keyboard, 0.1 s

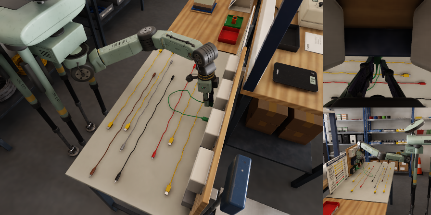R 207 691 568, 20 98 -8, -37 0 -93, 17. Base. Camera 1664, 0 79 61, 100 0 0

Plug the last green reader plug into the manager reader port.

> z12
